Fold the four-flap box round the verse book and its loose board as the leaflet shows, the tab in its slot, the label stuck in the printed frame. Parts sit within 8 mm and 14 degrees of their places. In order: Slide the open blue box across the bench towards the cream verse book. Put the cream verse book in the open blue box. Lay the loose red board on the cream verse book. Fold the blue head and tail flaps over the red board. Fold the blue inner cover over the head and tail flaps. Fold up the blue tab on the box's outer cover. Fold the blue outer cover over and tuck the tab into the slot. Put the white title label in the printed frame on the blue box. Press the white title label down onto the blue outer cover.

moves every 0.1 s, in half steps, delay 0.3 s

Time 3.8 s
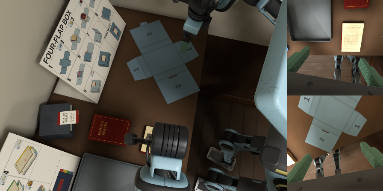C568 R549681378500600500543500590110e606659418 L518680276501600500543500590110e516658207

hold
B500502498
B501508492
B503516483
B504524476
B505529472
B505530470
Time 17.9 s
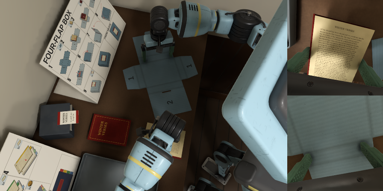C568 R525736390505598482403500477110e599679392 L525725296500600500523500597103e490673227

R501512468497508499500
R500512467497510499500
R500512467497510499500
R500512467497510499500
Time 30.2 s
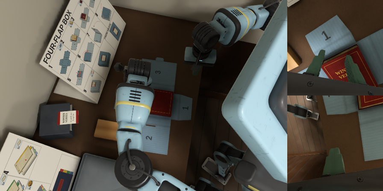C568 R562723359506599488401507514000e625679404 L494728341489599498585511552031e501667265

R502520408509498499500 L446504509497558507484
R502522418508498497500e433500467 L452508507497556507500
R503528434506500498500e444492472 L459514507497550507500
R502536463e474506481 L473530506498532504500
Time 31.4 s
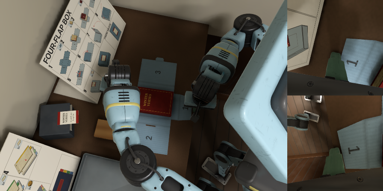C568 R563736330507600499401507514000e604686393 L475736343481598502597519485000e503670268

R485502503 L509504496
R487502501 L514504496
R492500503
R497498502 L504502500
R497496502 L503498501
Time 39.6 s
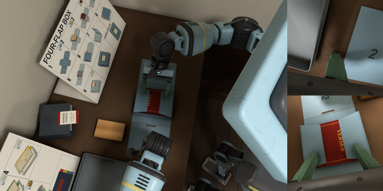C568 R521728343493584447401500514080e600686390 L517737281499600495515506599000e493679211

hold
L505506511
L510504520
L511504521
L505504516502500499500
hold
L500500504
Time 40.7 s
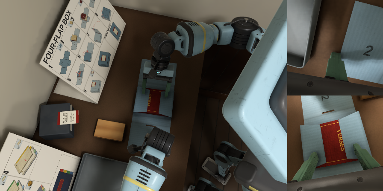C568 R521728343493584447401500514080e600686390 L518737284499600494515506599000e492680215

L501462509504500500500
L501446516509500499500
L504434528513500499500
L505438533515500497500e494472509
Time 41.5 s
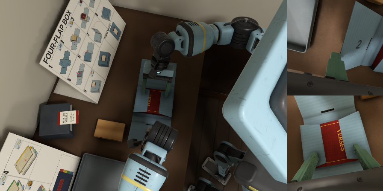C568 R521728343493585447401500514080e600686390 L519720289501600503514497599000e491673216

L504552500506500498500
L503518508512500497500
L500486512518500498500
L501462516522500498500
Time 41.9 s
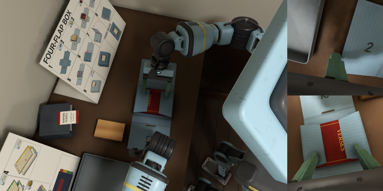C568 R521728343493584447401500514080e600686390 L520736283500600500515500599000e493679211

L502442525531500497500e503476467
L505432537537500495500e502474466
L507430551542500494500
L509434558546502494500
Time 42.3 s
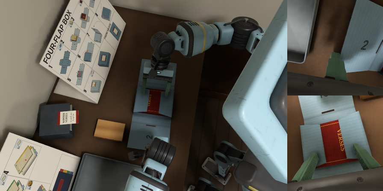C568 R521728343493585447401500514080e600686390 L520729286503598519514481597000e494678203

L508442559546500494500
L507460555541500493500
L505504549528500496500
L503546538515500497500
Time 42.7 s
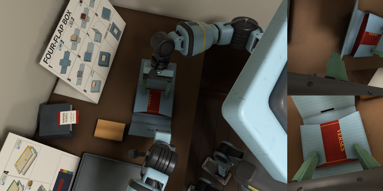C568 R521728343493585447401500514080e600686390 L522716296507589546513454588000e494675199

L504556528506500498500
L501546521
L501538516e501516513
L501534516
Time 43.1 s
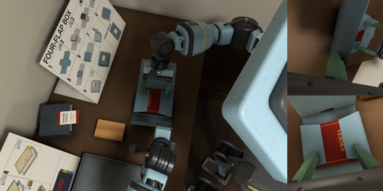C568 R521728343493585447401500514080e600686390 L523719306509579560512439578000e496681199

L501512523503500501500
L503492531504500500500
L505480537506500498500
L504482540509500499500
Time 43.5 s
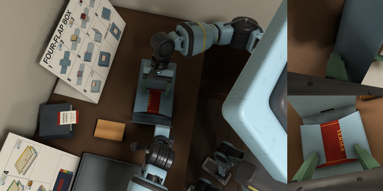C568 R521728343493585447401500514080e600686390 L523727309509579561512439578000e496685202

L506488542511500498500
L506492542512500497500
L504498540512500497500
L502502537512500500500
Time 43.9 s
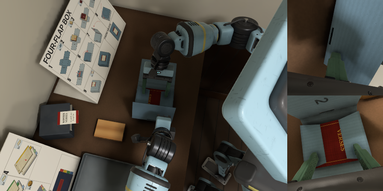C568 R521728343493585447401500514080e600686390 L525723319510575566511433574000e496688210

L502504529509500499500
L501506521509500499500e503508508
hold
L499502503
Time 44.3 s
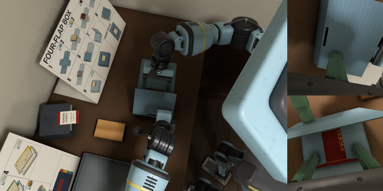C568 R521728343493585447401500514080e600686390 L526723326511569571510428569000e496691213

hold
hold
hold
R500502500 L499504503503500498500
R502494506500500500493 L499510506506500498500
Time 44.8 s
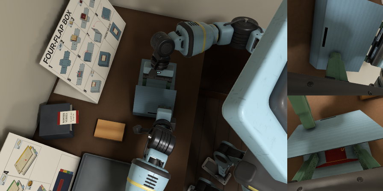C568 R521728343493585447401500514080e600686390 L526724328511567573510426566000e497692214

R506486534503500501500 L499514506509500499500
R512484566506502498480 L500516504512500500500
R512484581511510495500 L499518503509498499500
R509484580515520493489 L501520502
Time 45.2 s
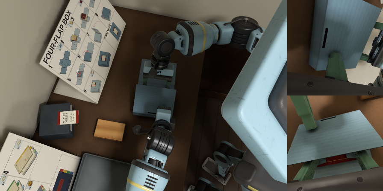C568 R521727346493585448401500514073e601685391 L526725329512564576509423563000e498694213

R505490566515536490500 L500518500502500499500
R503500553515550486492e521480517 L500518500
R503506546515554486500e518480517 L500518500
R503506546513556487492
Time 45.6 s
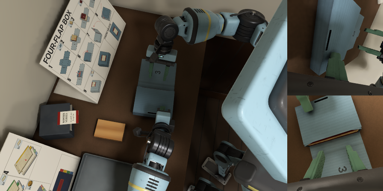C568 R524724362491589456403503525048e604681394 L526728329511560579509420559000e500697211

R504508547513556487500
R502504547515556486492
R504506547514556484500
R506506546512556485491
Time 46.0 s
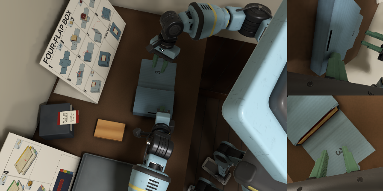C568 R525725372486595471423508563032e608678398 L526728329512559580509419558000e500698211

R506506546513556487500
R506506546515554486493
R507506543514554484500e488484496
R506508542512554485494e485484495
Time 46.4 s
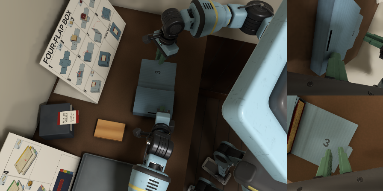C568 R526726382487598486457507590015e609676399 L526728329512559580509419558000e500698211

R506510539513552487500
R507518533511546488500
R504532524507528493500
R501548513
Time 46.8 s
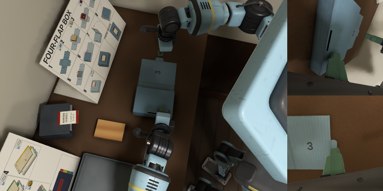C568 R528727391496600500497500600000e607673398 L526728329512559580509419558000e500698211

R500542507
R498524501
R500510500
R500506500
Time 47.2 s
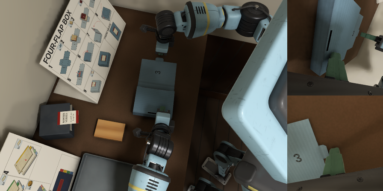C568 R529735395501600505515495599000e605675397 L526728329512559580509419558000e500698211

hold
hold
R498506501
R498508501
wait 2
R496506493
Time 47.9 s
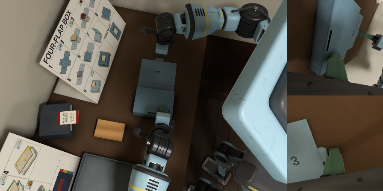C568 R529737395501600505514495599000e605677396 L526728329512559580509419558000e500698211

R494504487500498500500
R494504483
R496504486
R496502491
R497500495
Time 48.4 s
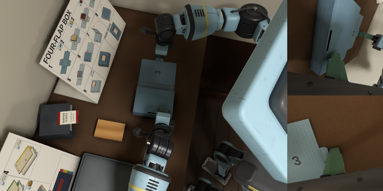C568 R528737394501600505514495599000e604677396 L526728329512559580509419558000e500698211

R498496494
R497492492
R497490492
R497488492
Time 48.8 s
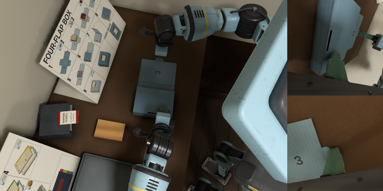C568 R528736393501600505514494599000e604677396 L526728329512559580509419558000e500698211

R496490491
R498496489
R496500486
R496506483
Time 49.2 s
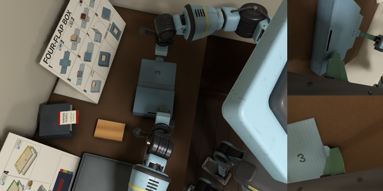C568 R528734392501600505514495599000e604676396 L526728329512559580509419558000e500698211

R495510482
R497510485
R499510487
R498512489
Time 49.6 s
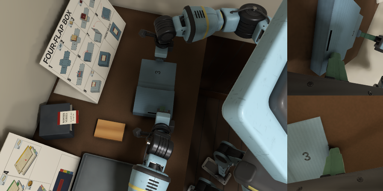C568 R528734389501600505513495599000e603676396 L526728329512559580509419558000e500698211

R498508494
hold
R500500512
R506496524
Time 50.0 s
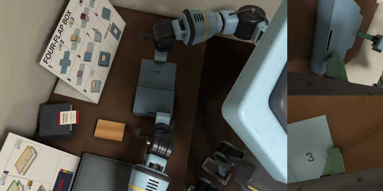C568 R527736387501600505513495599000e603677395 L526728329512559580509419558000e500698211

R533498522e533492522
R554504503e552496528
R543508496
R514510496
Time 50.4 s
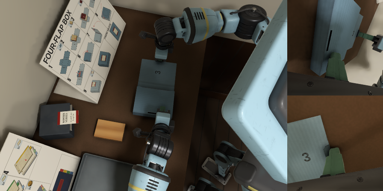C568 R530736390501600505513495599000e606677397 L526728329512559580509419558000e500698211

R499508498
hold
hold
hold
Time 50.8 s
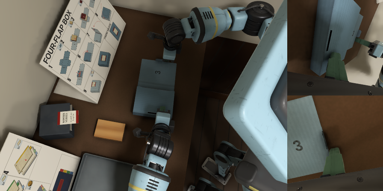C568 R536737389501600505513495599000e611677399 L526728329512559580509419558000e500697211

hold
R498504497
R496504493
R496504491
R498504489
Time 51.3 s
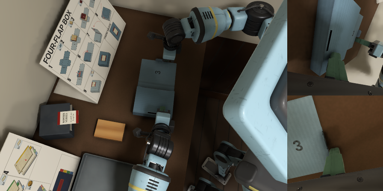C568 R536737389501600505513495599000e611677399 L526728329512559580509419558000e500698211

R498502494
R498500497
R498498497
R498494497
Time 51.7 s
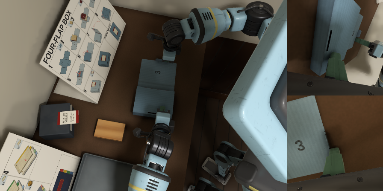C568 R536737388501600505514495599000e611677399 L526728329512559580509419558000e500698211

R498488497
R498478494
R498460489496500500500
R497442481491500501500
R494430468485500503500
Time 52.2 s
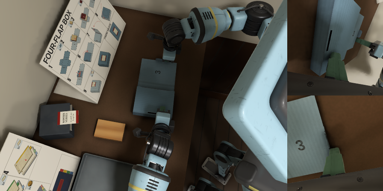C568 R536735388501600505514495599000e611676399 L526728329512559580509419558000e500697211

R493436464484498501500
R499490498493498500500
R502548537504500500500e509510503
R504580540
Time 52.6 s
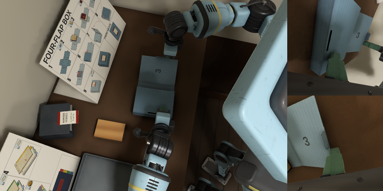C568 R535723385500600500514500599000e611673400 L526728329512559580509419558000e500697211

R500578519
R498552501496500500500
R497520492489500502500
R498486489483500504500
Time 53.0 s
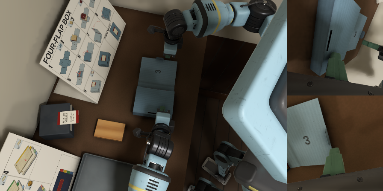C568 R536732388501600499514501599000e612677400 L526728329512559580509419558000e500698211

R497460488478500502500
R495440474469500503500
R493432464463500505500
R494430454458500506500e502490503
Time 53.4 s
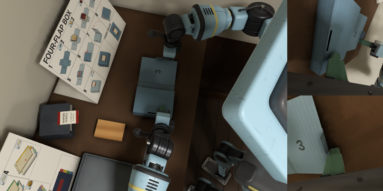C568 R536733387499599490514511599000e613677400 L526728329512559580509419558000e500698211

R494434447456500505500e501496502
R492444443456500505500e499506498
R489464445460500504500
R475508454472500504500
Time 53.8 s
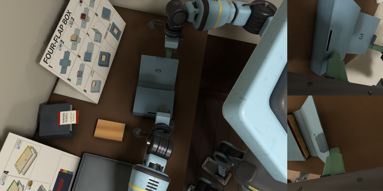C568 R535720380496594466513535593000e614676401 L526728329512559580509419558000e500698211

R464554466485500503500
R459562474
R461544477
R473512470
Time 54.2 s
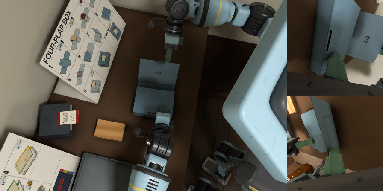C568 R531713368492580441511560580000e612679399 L526728329512559580509419558000e500698211

R484486458504500500500
R492476451
R493482445504500500500
R492492443504500500500e487492494
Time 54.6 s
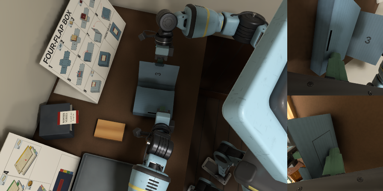C568 R524722362492579439511562578000e605684394 L526728329512559580509419558000e500698211

R492500443504500500500
R493508449504500500500
R493514457504500500500
R494514468503500498500
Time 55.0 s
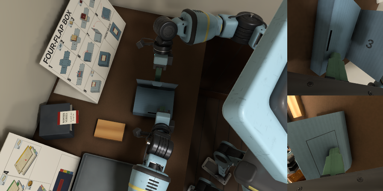C568 R522718348492581443511558581000e601682392 L526728329512559580509419558000e500698211

R496512479502500499500
R498510489503500501500
hold
hold
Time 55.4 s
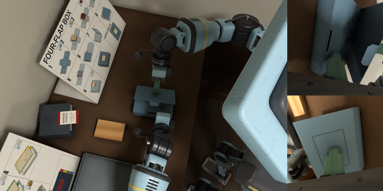C568 R521720340493583445511555582000e599683390 L526728329512559580509419558000e500698211

hold
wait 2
R498502501
hold
hold
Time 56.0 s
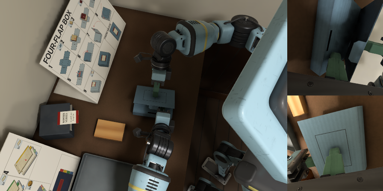C568 R521721339493584446511554583000e598683390 L526728329512559580509419558000e500698211

L499508498
L501498497
L501494497
L500490493
L497488473
L491488453496500500500
R499506498506500498500 L481490441476500504500e485450469
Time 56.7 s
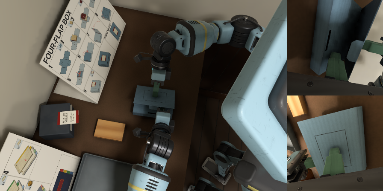C568 R520722339493584446511555583000e598683390 L526728329512560579509420559000e500697211

R498510497513500499500 L472490439458502506500e473434496
R499512498515500497500 L475492454449502507500e471442528
R501512497515500497500 L479496475446500509500e471456562
R499512498513500499500 L481496489446500509500e475460583
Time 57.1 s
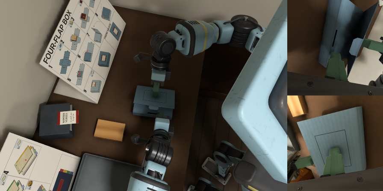C568 R520722339493585447512553584000e598683389 L524725320511566574509425565000e498691205

R499512498513500499500 L480496491445500507500e480462587
R500508500509500499500 L477492491445502507500e487460590
R500502500 L480490491449502507500e492462584
R500500500 L488492496470500505500
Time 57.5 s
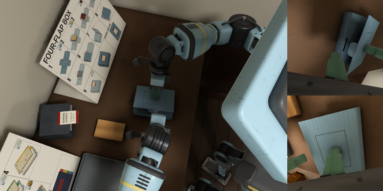C568 R520724338495590457512543589000e595681388 L519723313506589545513455588000e492680215

L496498498489500502500
hold
hold
hold
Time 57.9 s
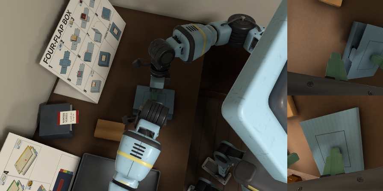C568 R520725338495592461513539591000e594680388 L515722311502599513514487598000e491673231

hold
hold
R502502499
hold
hold
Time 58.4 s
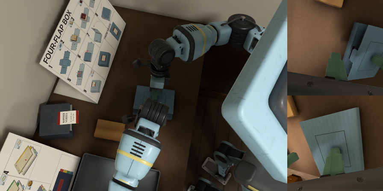C568 R520725338495592461512539591000e594680388 L515721311502599512515488598000e491673231

hold
hold
R501500502
R500500504
hold
